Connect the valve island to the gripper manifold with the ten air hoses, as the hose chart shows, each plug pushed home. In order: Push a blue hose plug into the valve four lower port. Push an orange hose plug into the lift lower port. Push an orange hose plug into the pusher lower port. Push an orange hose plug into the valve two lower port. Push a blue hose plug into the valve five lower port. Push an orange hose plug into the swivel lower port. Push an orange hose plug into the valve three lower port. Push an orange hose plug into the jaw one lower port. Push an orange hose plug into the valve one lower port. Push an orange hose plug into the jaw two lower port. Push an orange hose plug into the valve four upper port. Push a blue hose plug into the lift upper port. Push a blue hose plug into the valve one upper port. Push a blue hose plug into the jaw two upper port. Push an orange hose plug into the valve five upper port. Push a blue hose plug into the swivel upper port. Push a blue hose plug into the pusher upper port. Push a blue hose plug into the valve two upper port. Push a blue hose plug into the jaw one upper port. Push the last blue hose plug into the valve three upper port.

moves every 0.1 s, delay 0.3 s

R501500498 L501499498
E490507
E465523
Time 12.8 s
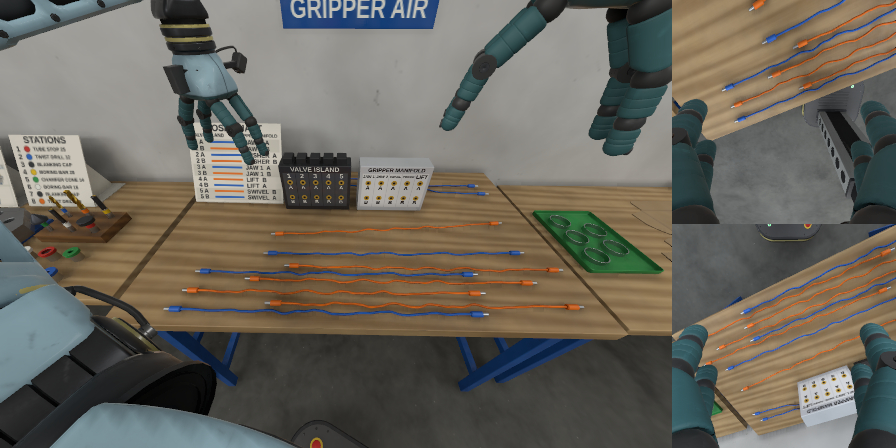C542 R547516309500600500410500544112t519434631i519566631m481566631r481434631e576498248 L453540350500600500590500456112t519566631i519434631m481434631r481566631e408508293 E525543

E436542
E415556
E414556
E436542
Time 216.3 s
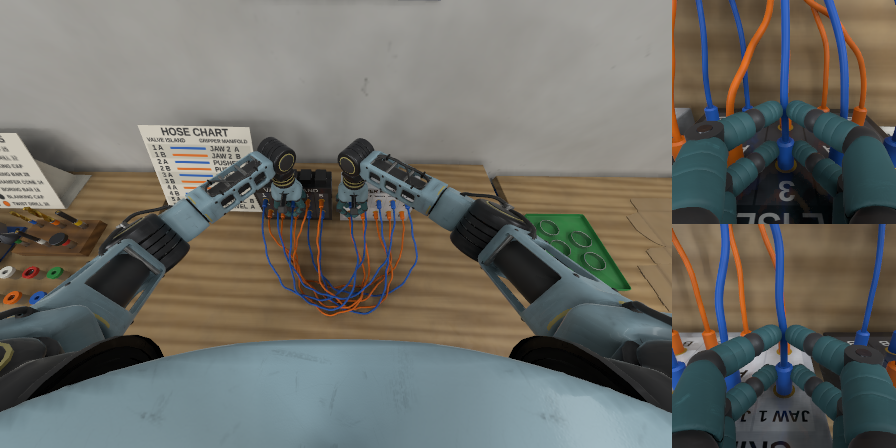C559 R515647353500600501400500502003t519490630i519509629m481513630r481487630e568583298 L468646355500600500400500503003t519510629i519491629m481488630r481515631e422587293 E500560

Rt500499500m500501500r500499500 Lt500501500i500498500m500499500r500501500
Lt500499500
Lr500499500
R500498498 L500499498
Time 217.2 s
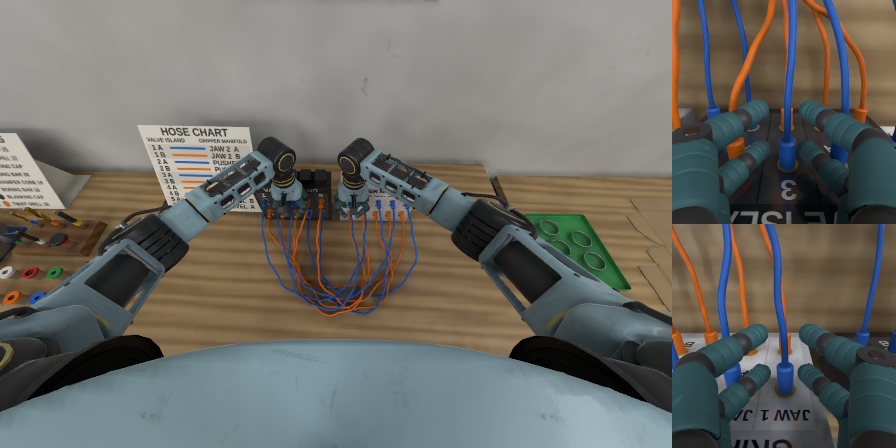C559 R514645352500600501400500502023t519480631i519519631m481519631r481481631e569583297 L468645353500600501400500503022t519519631i519481631m481481631r481519631e420586293 E500560

R522479446498507500500 L490480455499494500500
R535484449498508500500 L484483451499493500500
R546488455498508500500 L477486451499492500500
R554491461498509500500 L470489455499491501500
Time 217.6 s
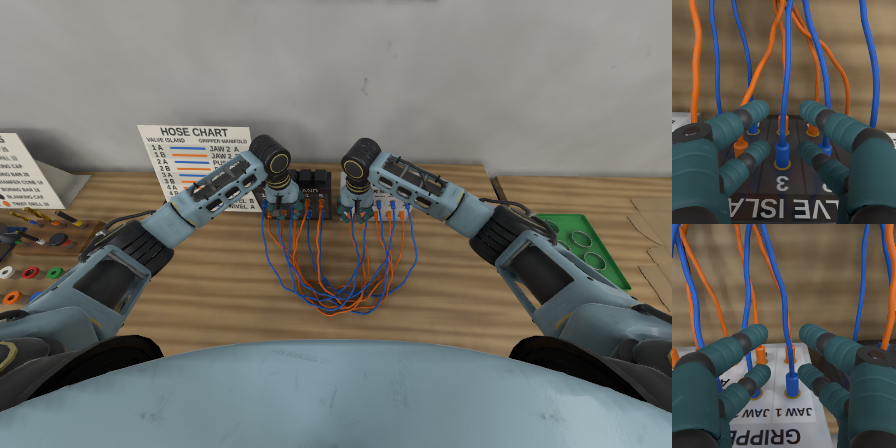C559 R518637339500600501400500508023t519480631i519519631m481519631r481481631e580585293 L466638344500600501400500499022t519519631i519481631m481481631r481519631e412587289 E500560

R558493464499508500500 L464491458499490501500
R560494466499508499500 L461492461499490501500
R560494467499508499500 L459492462499490500500e460478465
R560494467499509499500 L459493462499490500500
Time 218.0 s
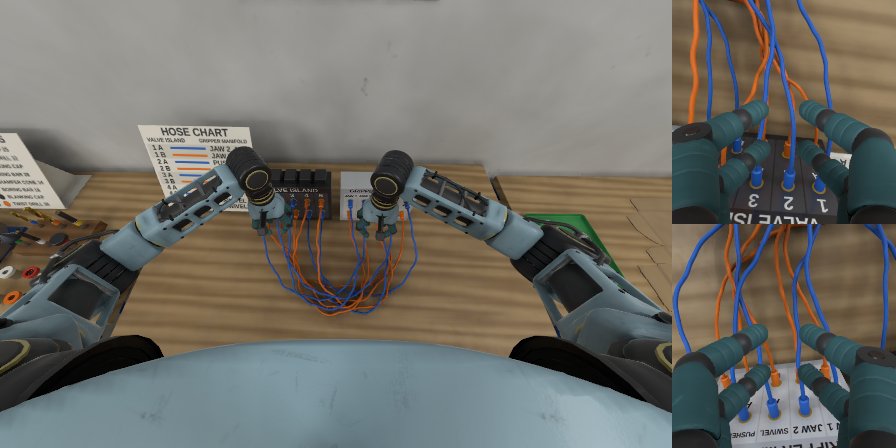C559 R533633326499600501401499517023t519480631i519519631m481519631r481481631e598585283 L457634329500600501401500489022t519519631i519481631m481481631r481519631e400586279 E500560

R560493467499509499500 L459493462499490500500
R559493467499509499500 L460493463499490500500
R557493469499508500500 L463493465499490500500
R549495473499507500500 L469494471499492500500
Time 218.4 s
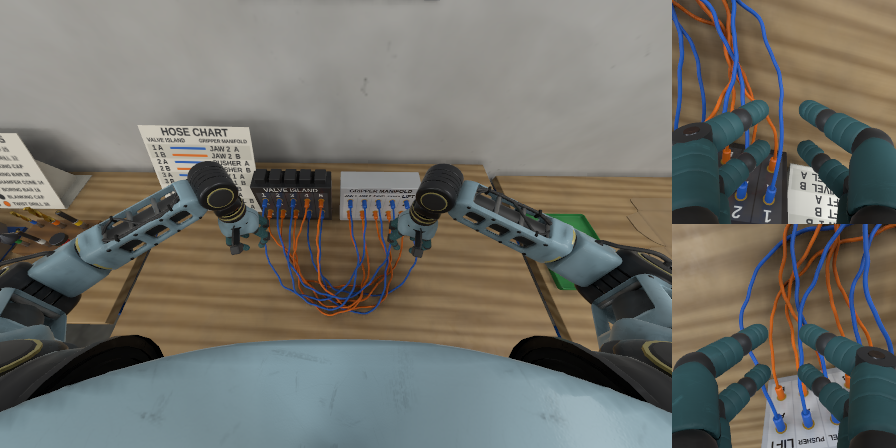C558 R553631315500600501404499527023t519480631i519519631m481519631r481481631e614578269 L444631318500600501402500478022t519519631i519481631m481481631r481519631e386578266 E500560

R538496478499505499500 L476496478499494500500
R524497486499503499500 L485497487499496500500
L492499493
hold
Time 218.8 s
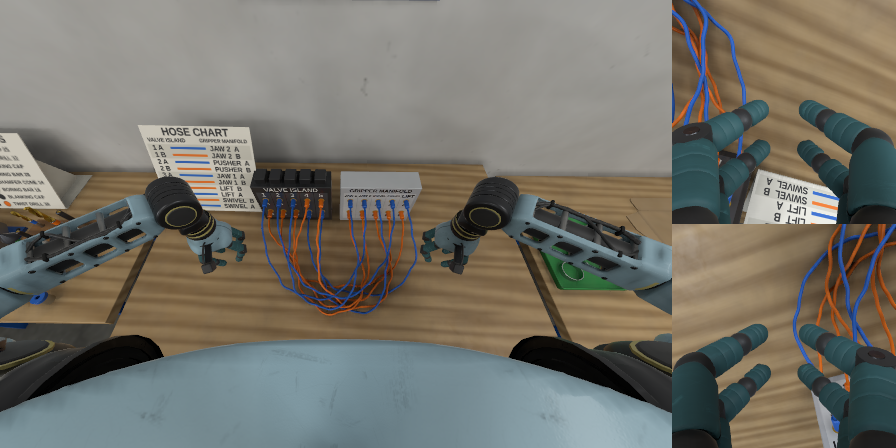C558 R569630306499600501406499534023t519480631i519519631m481519631r481481631e625564255 L433629308500600501405501469022t519519631i519481631m481481631r481519631e377565256 E500560

hold
hold
hold
hold
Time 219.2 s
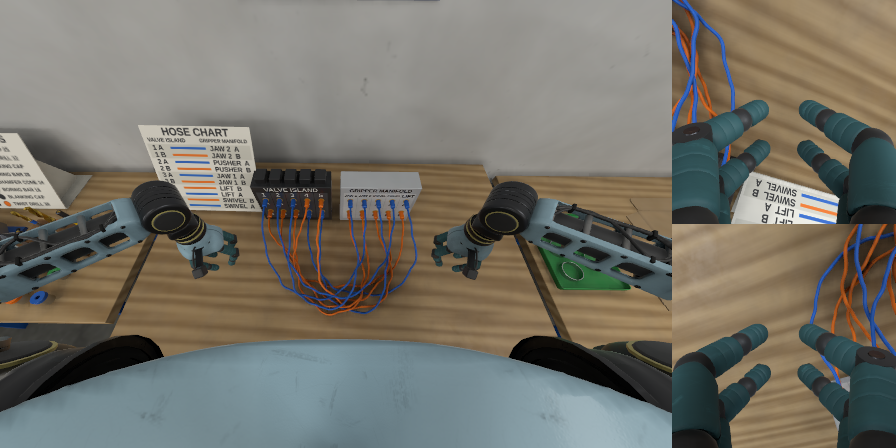C558 R572629304500600500407500536023t519480631i519519631m481519631r481481631e627561252 L431629307500600500406500467022t519519631i519481631m481481631r481519631e376562254 E500560

hold
hold
L499500499
hold
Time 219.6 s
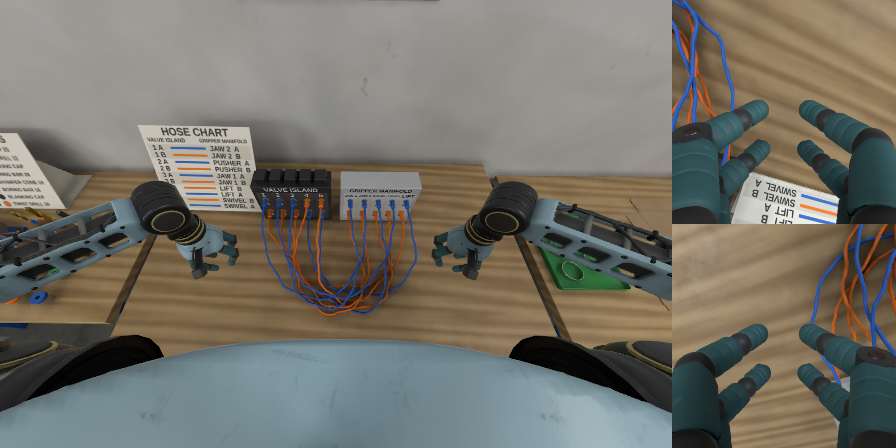C558 R572629304500600500407500536023t519480631i519519631m481519631r481481631e627561252 L431629307500600500406500467022t519519631i519481631m481481631r481519631e376562254 E500560

hold
L500499498
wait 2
R493501505503498499500
R484502511507495498500
R473505519511492497500
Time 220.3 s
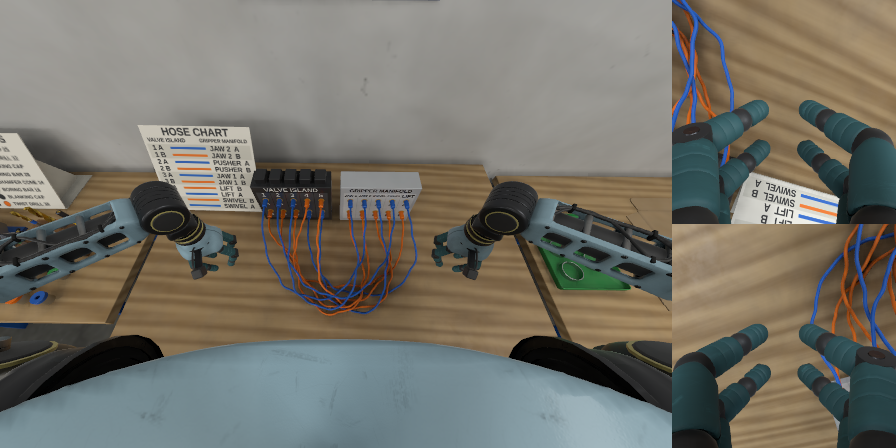C558 R572629304500600500407500536023t519480631i519519631m481519631r481481631e627561252 L431629306500600500406500467022t519519631i519481631m481481631r481519631e376561254 E500560

R463506525515490496500
R457507530518488496500
R454507533520487496500
R453507533521487496500
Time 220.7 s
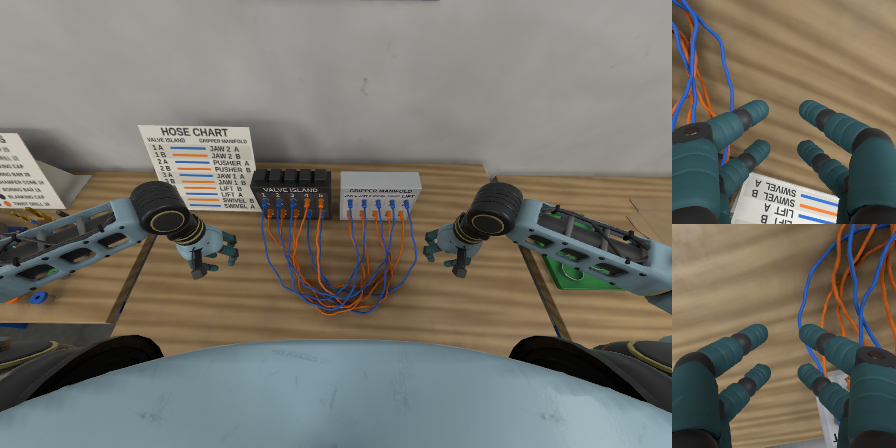C558 R565631310503599510404500528023t519480631i519519631m481519631r481481631e623569257 L431629306500600500406500467022t519519631i519481631m481481631r481519631e376561254 E500560

R454508534521487497500
R455512534520487498500
R458517534518488499500
R466521529513491499500
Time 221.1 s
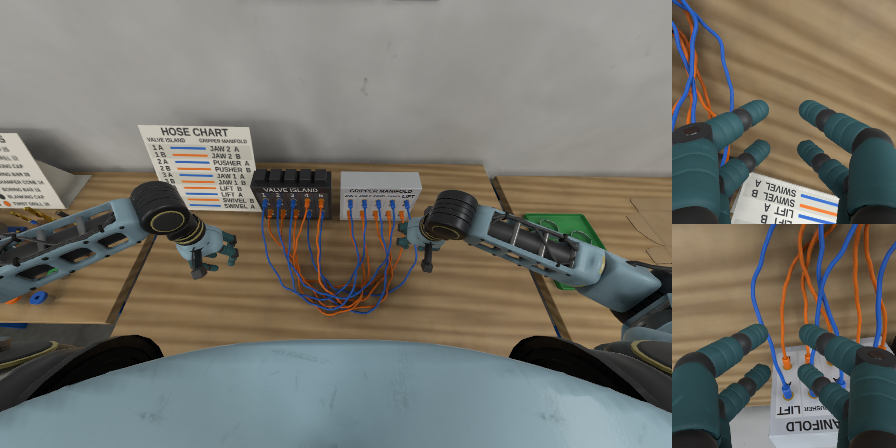C558 R551633322505595531401500514023t519480631i519519631m481519631r481481631e614581266 L431629306500600500406500467022t519519631i519481631m481481631r481519631e376561254 E500560

R476522522508495500500
R486517512
R494509505
hold
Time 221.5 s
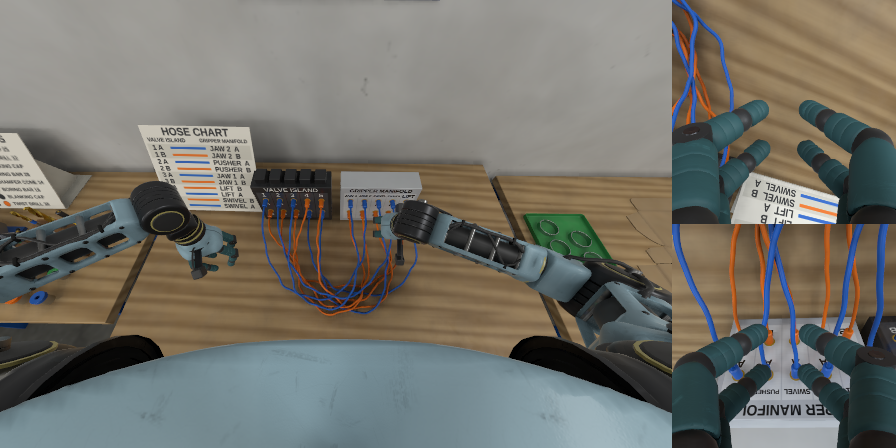C558 R540639332502589545400501504023t519480631i519519631m481519631r481481631e607587271 L431629306500600500406500467022t519519631i519481631m481481631r481519631e376561254 E500560

R501501499
hold
hold
hold
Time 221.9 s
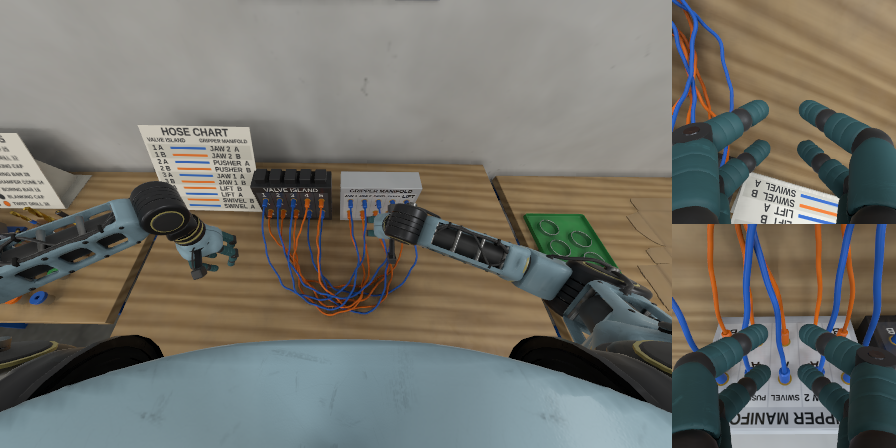C558 R537642335501588548400500503023t519480631i519519631m481519631r481481631e604590272 L431629306500600500406500467022t519519631i519481631m481481631r481519631e376561254 E500560

hold
R502500499
hold
hold
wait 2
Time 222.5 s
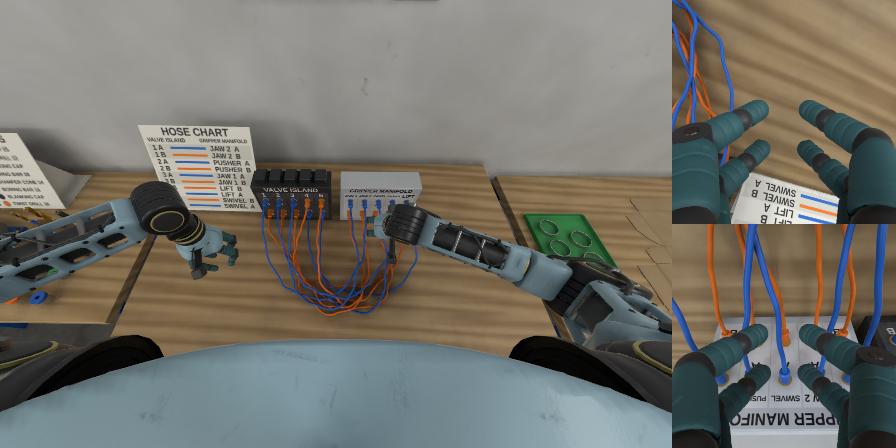C558 R537642335501588548400500503023t519480631i519519631m481519631r481481631e604590272 L431629306500600500406500467022t519519631i519481631m481481631r481519631e376561254 E500560

R501507504
R502515508
R502523512
R502526513
R501526513
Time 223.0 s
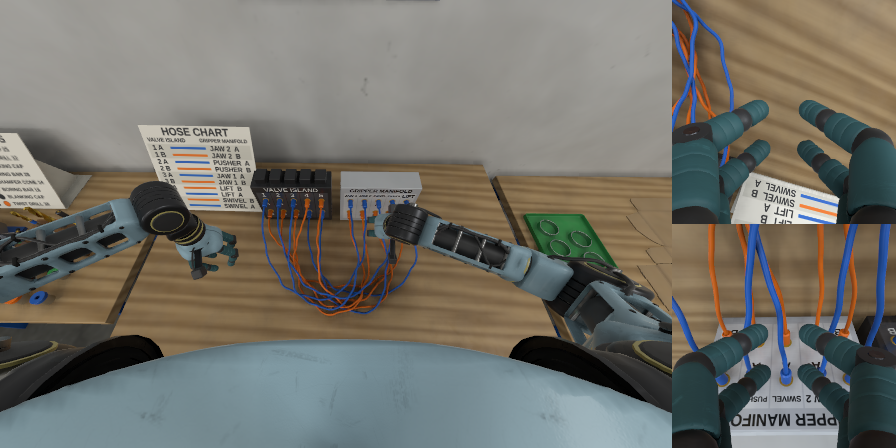C558 R537643335501588547400500503023t519480631i519519631m481519631r481481631e603590272 L431629306500600500406500467022t519519631i519481631m481481631r481519631e376561254 E500560

R501525513
R500524512
R500524512e490504506
R500523512t500501500
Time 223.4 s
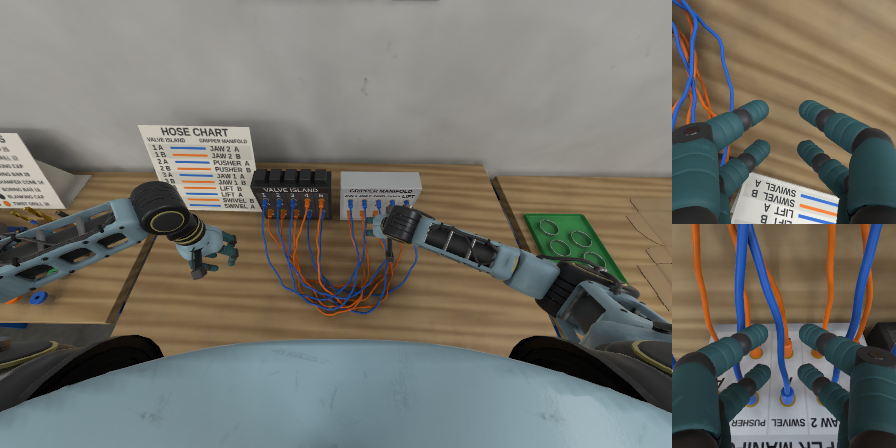C558 R538652340502588547400500503023t519480631i519519631m481519631r481481631e600593273 L431629306500600500406500467022t519519631i519481631m481481631r481519631e376561254 E500560

R500522512
R500521511
R501519509
R501513506t500500499
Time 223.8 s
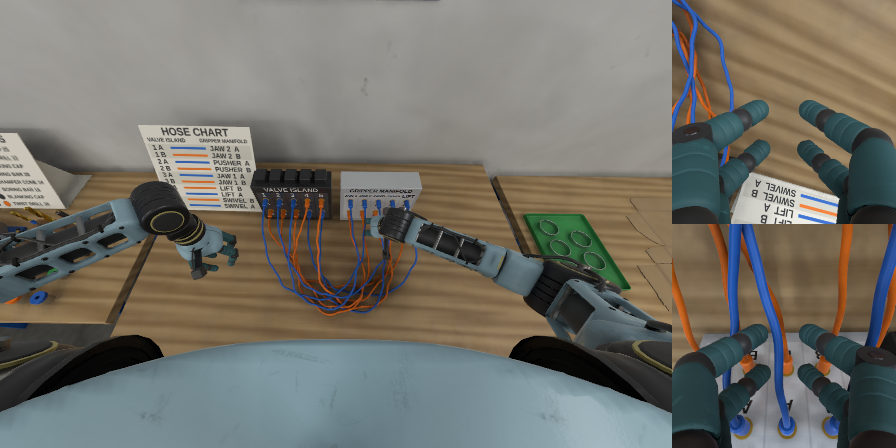C558 R538659344502588547400500503023t519481631i519519631m481519631r481481631e598594274 L431629306500600500406500467022t519519631i519481631m481481631r481519631e376561254 E500560

hold
Rt500499500m500499500
hold
hold
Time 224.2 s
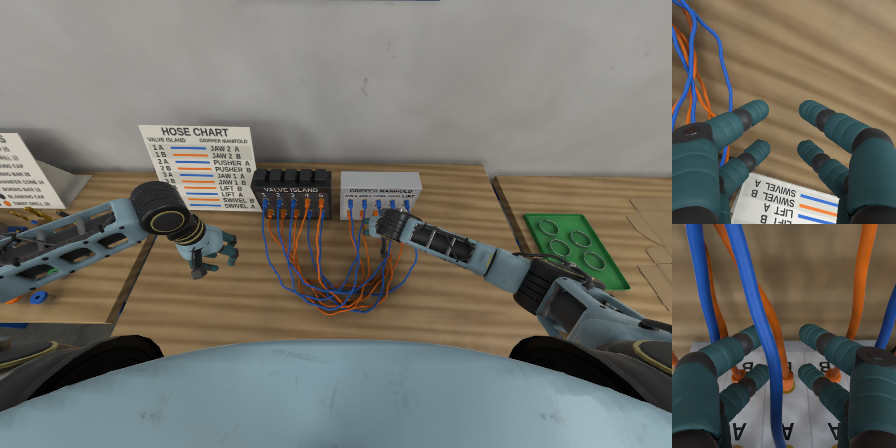C558 R538665348501588548400500503022t519481631i519519631m481520631r481481631e595595276 L431629306500600500406500467022t519519631i519481631m481481631r481519631e376561254 E500560

R501503501t500505500i500495500m500495500r500505500
R500504502
Rt500505500i500495500m500495500r500505500
Rt500505500i500495500m500495500r500505500
R501502501t500505500i500495500m500495500r500505500
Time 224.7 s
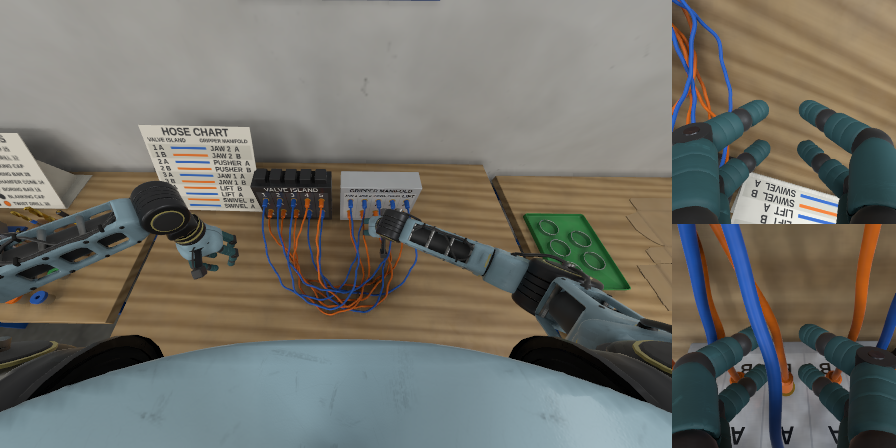C558 R538665348501588548400500503018t519483631i519517631m481518631r481482631e594595276 L431629307500600500406500467022t519519631i519481631m481481631r481519631e376561254 E500560

R501502501t500505500i500495500m500494500r500506500
R501502502t500505500i500495500m500494500r500506500
R501502504t500505500i500495500m500494500r500506500
R501502506t500505500i500495500m500494499r500506499
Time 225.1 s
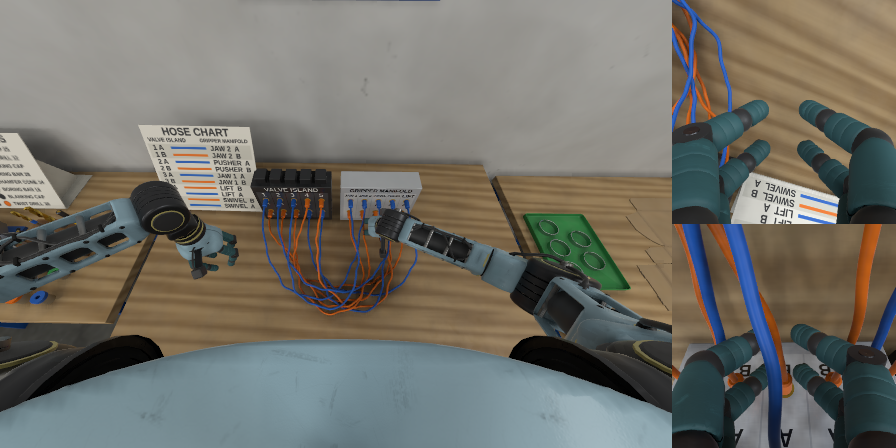C558 R537666348501588548400500503006t519489631i519511631m481514631r481486631e594596276 L431629307500600500406500467022t519519631i519481631m481481631r481519631e376561255 E500560

R501501507t500505500i500495500m500493499r500507499
R501501509t500506499i500494499m500493499r500507499
R501501510t500506499i500493499m500498499r500502499
R501501511t500507496i500489495m500490495r500511495
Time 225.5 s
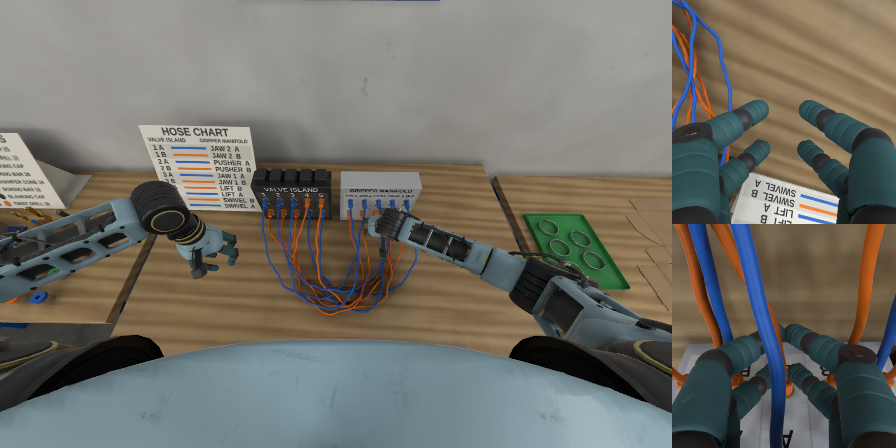C558 R538666349502588548400500503000t519494632i519508632m481509632r481490632e593596277 L431629307500600500406500467022t519519631i519481631m481481631r481519631e376561255 E500560

Rt500516491i500475486m500477487r500525487
R502501509t500524485i500465475m500466478r500535477
R502500508t500525484i500463472m500465475r500537474
R502499503
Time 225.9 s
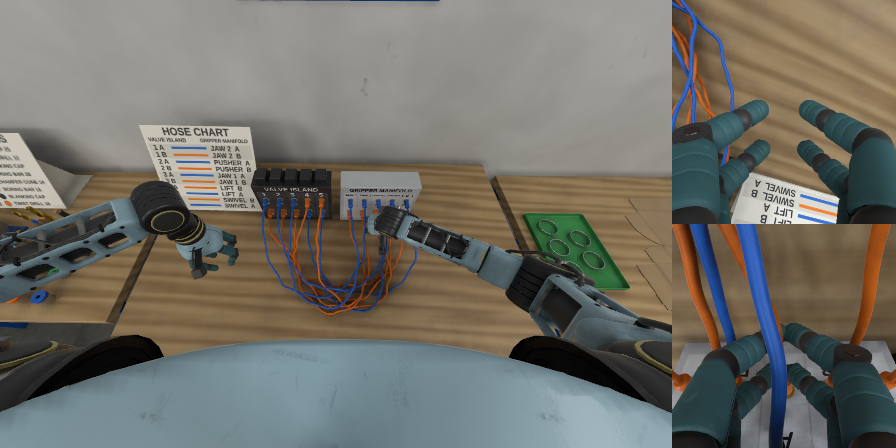C558 R537666351502588548400500503000t519496632i519507633m481508631r481491632e592596278 L431629307500600500406500467022t519519631i519481631m481481631r481519631e376561255 E500560

R501499498
R501499497
Rr500536475
hold
hold
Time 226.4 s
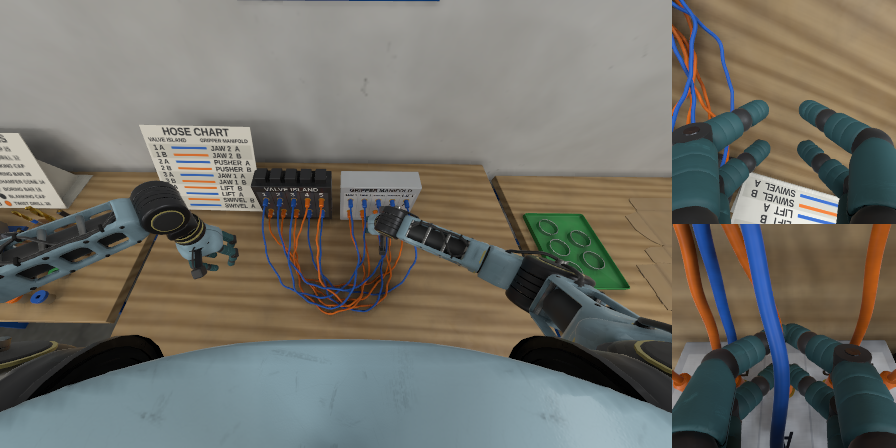C558 R538666350502588548400500503000t519497631i519506632m481507631r481492631e593596277 L431629307500600500406500467022t519519631i519481631m481481631r481519631e376561255 E500560

Rm500466476
hold
Rt500521487i500467477m500470480r500532479
Rt500506494i500484489m500486491r500516490
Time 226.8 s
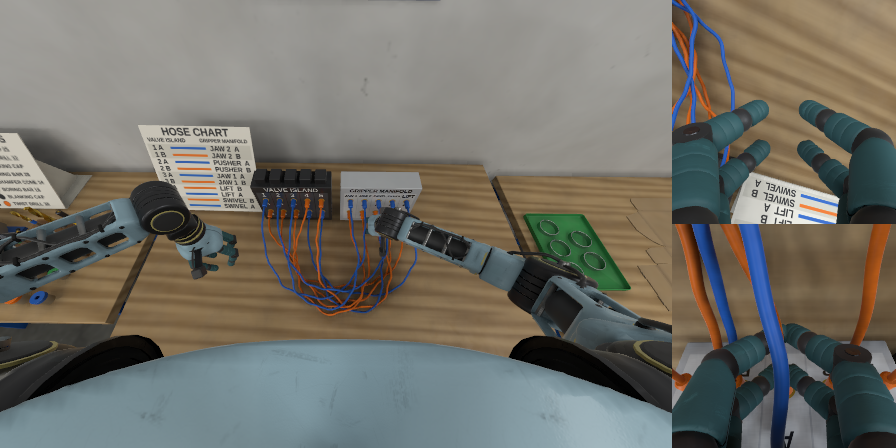C558 R538666349502588548400500503000t519497631i519506632m481506630r481492631e593596276 L431629306500600500406500467022t519519631i519481631m481481631r481519631e376561254 E500560

R501500498t500489499i500505497m500506499r500496498
Rt500485500i500514499m500514501r500488500
Rt500486501m500515501r500487500
Rr500488501
Rm500508500r500491500
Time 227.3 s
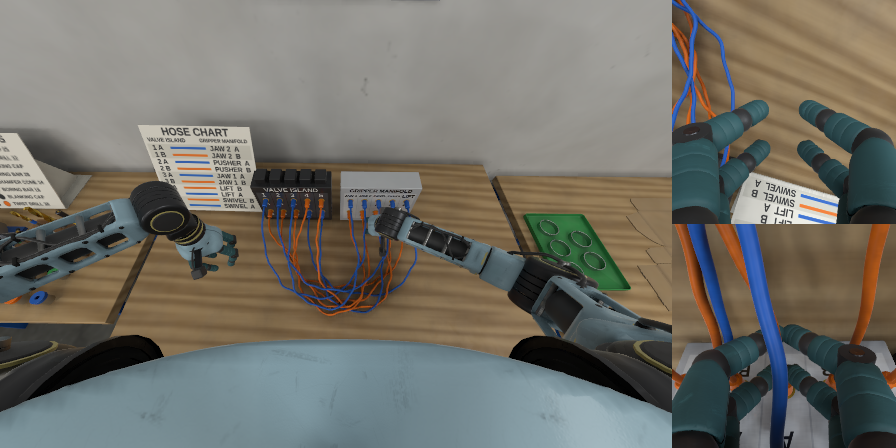C558 R538666349502588548400500503000t519491630i519507630m481510630r481490630e593596276 L431629306500600500406500467022t519519631i519481631m481481631r481519631e376561254 E500560

hold
Rr500497500
R500499499t500502500i500496499m500496499r500504499
Rt500506498i500490497m500488497r500512497
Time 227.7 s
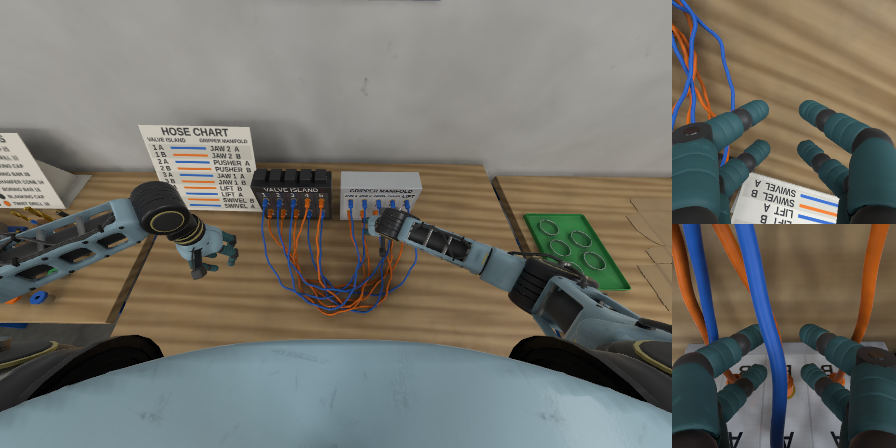C558 R538666349502588548400500503024t519480631i519520631m481523631r481476631e593596276 L431629306500600500406500467022t519519631i519481631m481481631r481519631e376561254 E500560

R501499497t500511496i500483494m500481494r500519494
R502499496t500510497i500485495m500484495r500516495
R502499496t500494502i500509503m500507503r500494503
R502496494m500513504r500488504
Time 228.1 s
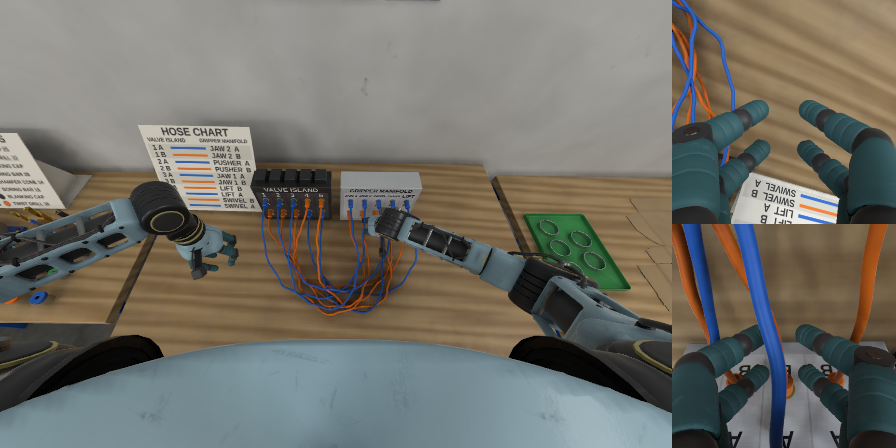C558 R537666349502588548400500503010t519486629i519511628m481514629r481485629e594596276 L431629306500600500406500467022t519519631i519481631m481481631r481519631e376561254 E500560

R501490492m500513504r500487504
R501485490i500506501m500510502r500491502
R502480489
R501477488r500497501
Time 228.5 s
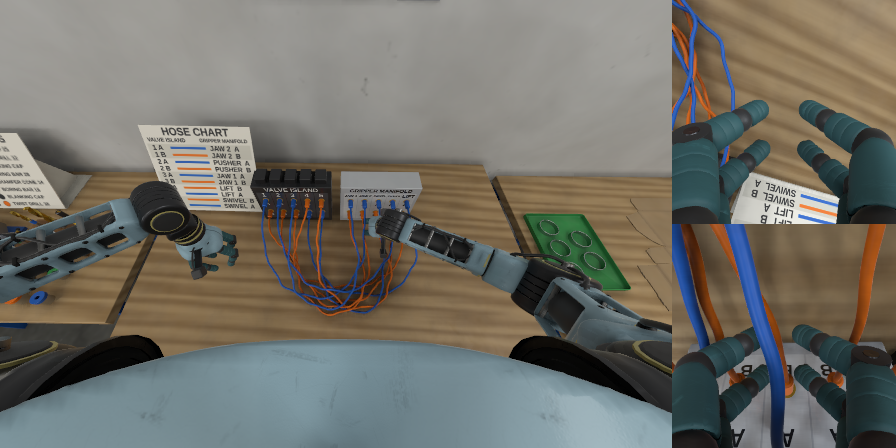C558 R538665347502588548400500503021t519481631i519518631m481520631r481480631e595595275 L431629306500600500406500467022t519519631i519481631m481481631r481519631e376561254 E500560

R502476487m500501500r500499500
R501475485r500501500
R502474484m500499500r500502500
R501472484m500497499r500504499
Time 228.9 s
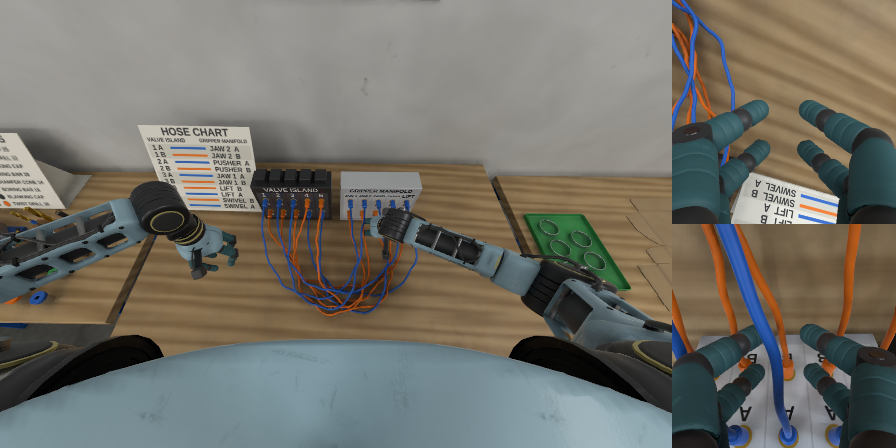C559 R538658343501588547400500503024t519480631i519520631m481525632r481475632e598593274 L431629306500600500406500467022t519519631i519481631m481481631r481519631e376561254 E500560

R502471484m500496499
R503469484r500503499
R506466484
R515464490
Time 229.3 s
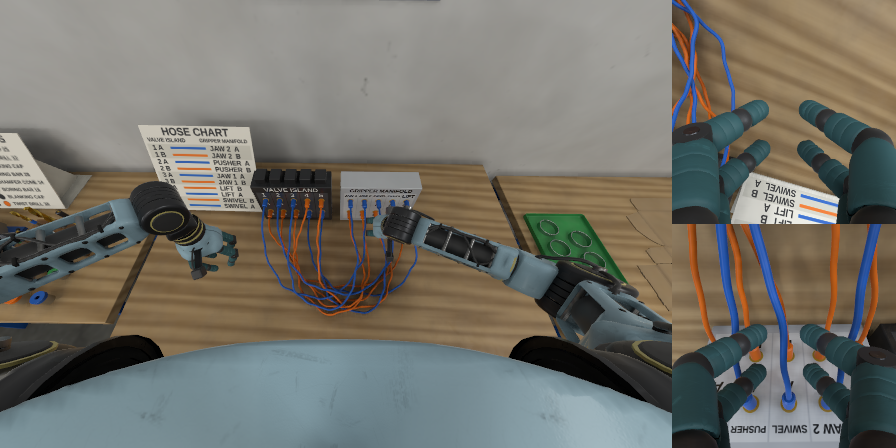C558 R538649339501588548400500503024t519480631i519520631m481523632r481478632e602591272 L431629306500600500406500467022t519519631i519481631m481481631r481519631e376561254 E500560

R527464500m500499500
R535468508
R535475511
R527483509
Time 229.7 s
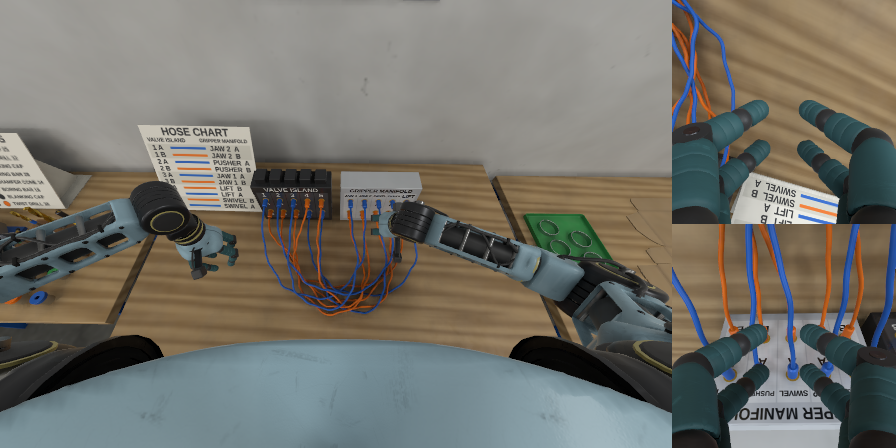C558 R541639335501588548400500503024t519480631i519520631m481521631r481480631e606588271 L431629306500600500406500467022t519519631i519481631m481481631r481519631e376561254 E500560

R515490505
hold
hold
hold
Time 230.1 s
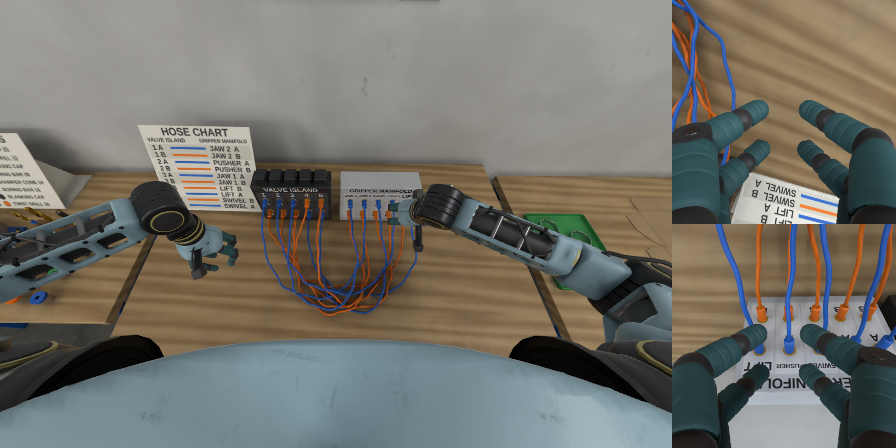C558 R551631338501588547400500503024t519480631i519520631m481520631r481480631e614580268 L431629306500600500406500467022t519519631i519481631m481481631r481519631e376561254 E500560

hold
R505499493498502500500
R509499486495504500500
R516499475490507500500
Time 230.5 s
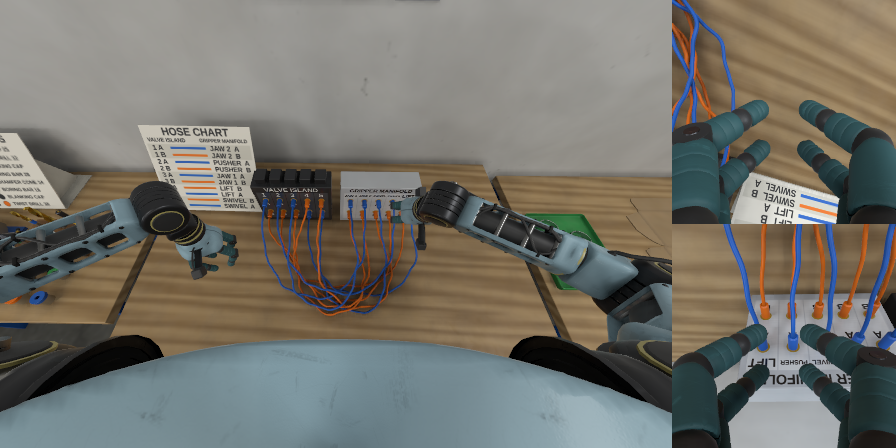C558 R552631338501588547400500503024t519480631i519520631m481520631r481480631e614580268 L431629306500600500406500467022t519519631i519481631m481481631r481519631e376561254 E500560

R520499467486509501500
R524498462484511502500
R526498459482512502500
R527498458482512503500
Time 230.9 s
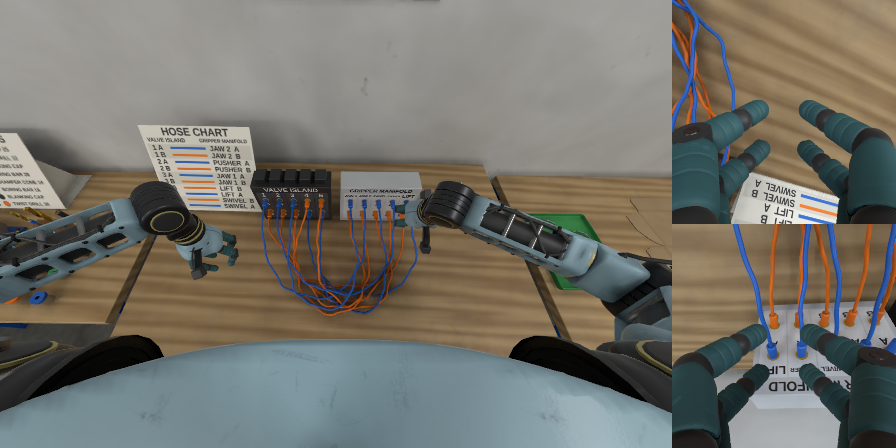C558 R556630332504592539400500509024t519480631i519520631m481520631r481480631e616577266 L431629306500600500406500467022t519519631i519481631m481481631r481519631e376561254 E500560

R527498458481512503500
R527498458482512504500
R525497460482511504500
R522498466485510504500
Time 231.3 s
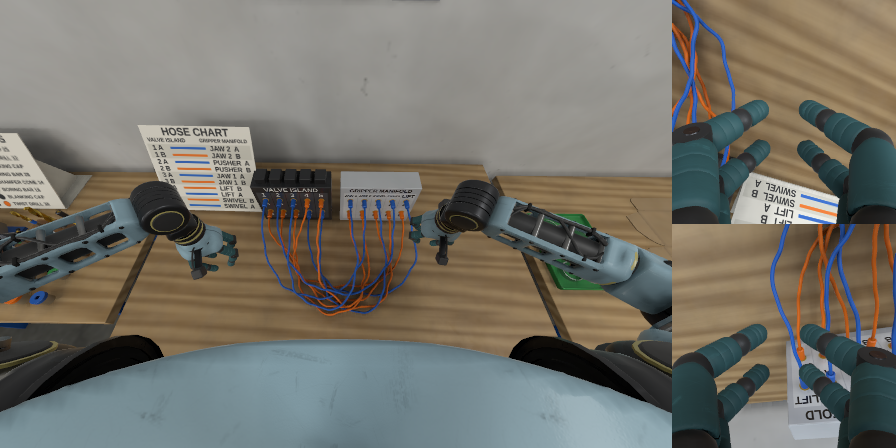C558 R564630318504598520403499523024t519480631i519520631m481520631r481480631e622571260 L431629306500600500406500467022t519519631i519481631m481481631r481519631e376561254 E500560

R517498474488508503500
R510499484
R505499492496502501500
R502500496
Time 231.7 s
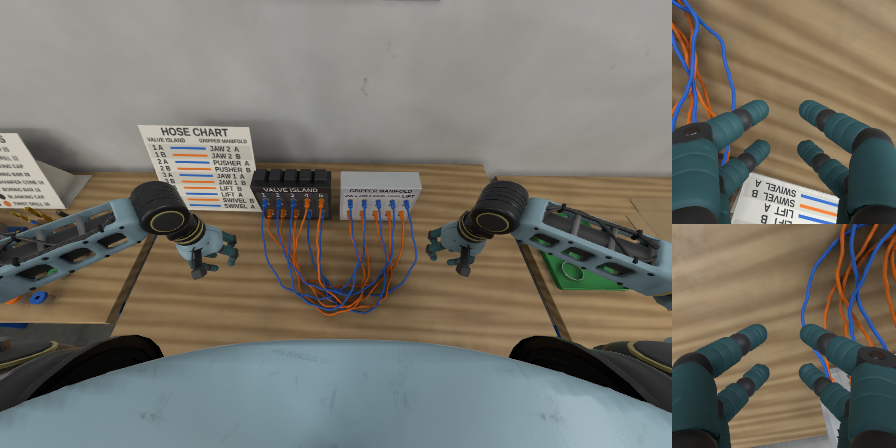C558 R571629307501600503406500534024t519480631i519520631m481520631r481480631e626562253 L431629306500600500406500467022t519519631i519481631m481481631r481519631e376561254 E500560

hold
hold
hold
hold
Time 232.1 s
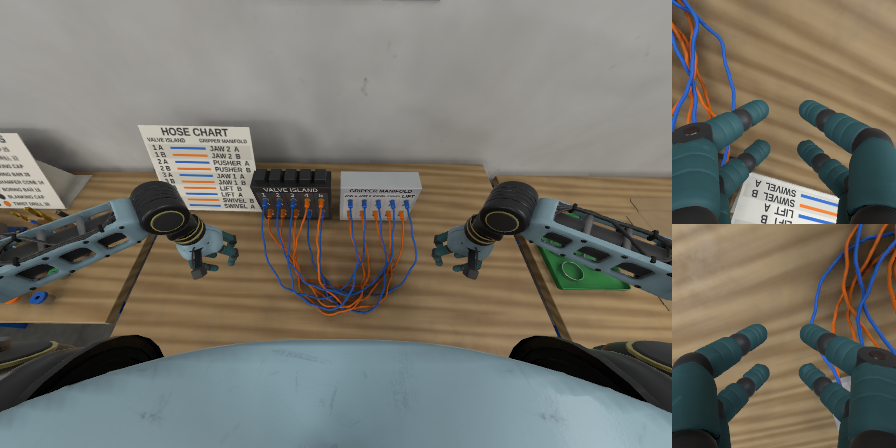C558 R572629304500600500406500535024t519480631i519520631m481520631r481480631e627561252 L431629306500600500406500467022t519519631i519481631m481481631r481519631e376561254 E500560

hold
hold
hold
hold
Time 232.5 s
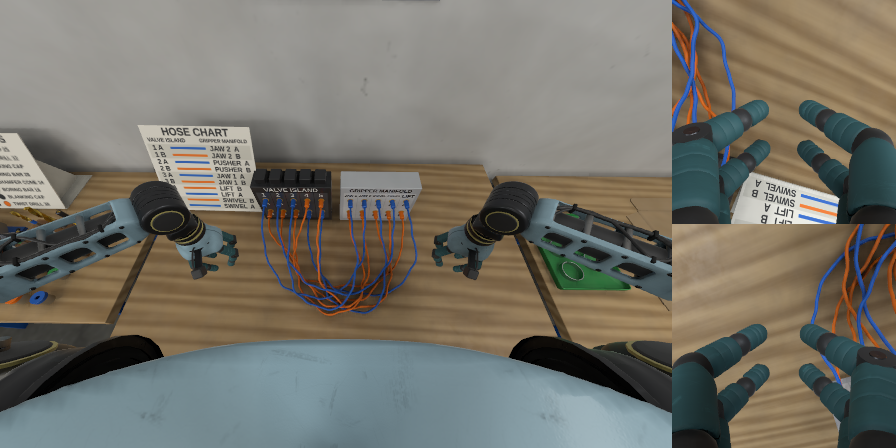C558 R572629304500600500406500535024t519480631i519520631m481520631r481480631e627561252 L431629306500600500406500467022t519519631i519481631m481481631r481519631e376561254 E500560

hold
hold
hold
hold
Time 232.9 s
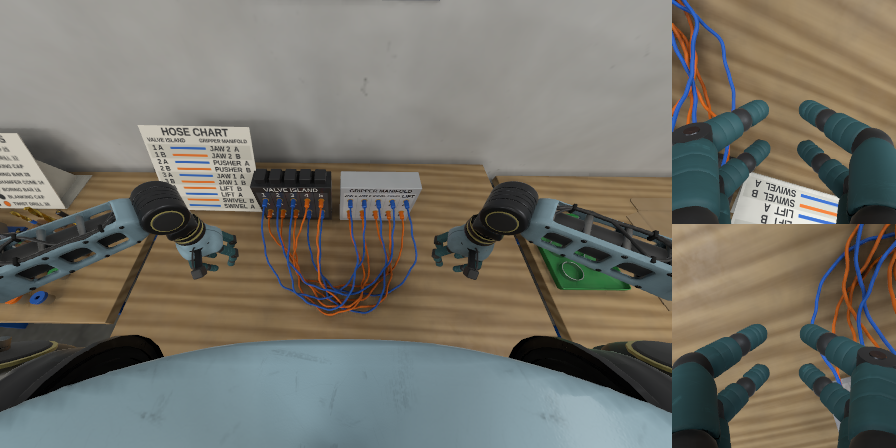C558 R573629304500600500406500535024t519480631i519520631m481520631r481480631e627561252 L431629306500600500406500467022t519519631i519481631m481481631r481519631e376561254 E500560

done
